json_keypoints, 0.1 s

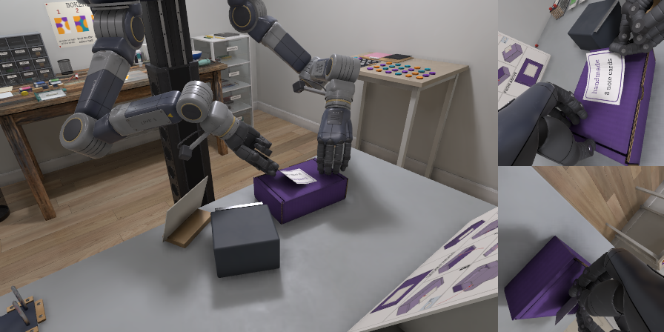R 516 -56 91, 80 39 -45, -60 52 -61, 0, tips 15 54 120, 23 48 125, 5 42 121, -10 43 56, -22 42 51. L 565 72 75, 1 -1 -100, -58 81 -1, 30, tips 15 -24 124, 21 -69 125, 4 -69 125, -12 -70 121, -28 -72 109. Base. Camera 1013 -469 473, -71 50 -50, 59 80 -5
{"right": {"points": [419.6, -103.0, 145.1, 521.7, -60.9, 97.0, 509.7, -50.5, 84.8], "thumb": [15.2, 53.9, 119.5], "index": [22.8, 48.4, 124.6], "middle": [4.8, 42.0, 120.6], "ring": [-9.8, 42.7, 56.3], "little": [-22.0, 42.0, 50.9]}, "left": {"points": [563.8, 73.1, 195.5, 550.0, 92.6, 75.2, 579.2, 51.9, 75.7], "thumb": [14.9, -24.3, 124.4], "index": [21.0, -69.3, 124.9], "middle": [4.4, -69.5, 125.1], "ring": [-12.2, -69.7, 121.4], "little": [-27.9, -71.7, 109.4]}, "base": [0.0, 0.0, 0.000]}

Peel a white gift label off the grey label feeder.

{"right": {"points": [420.3, -104.5, 140.8, 522.2, -62.5, 92.4, 510.2, -52.1, 80.2], "thumb": [18.8, 72.6, 107.7], "index": [19.1, 33.6, 117.7], "middle": [4.7, 35.6, 117.1], "ring": [-9.9, 42.7, 56.2], "little": [-21.7, 42.0, 50.9]}, "left": {"points": [563.4, 74.6, 185.4, 549.1, 94.3, 65.0, 579.7, 51.7, 65.8], "thumb": [14.8, -22.3, 124.9], "ring": [-12.2, -70.3, 121.5], "little": [-27.9, -72.2, 109.4]}}
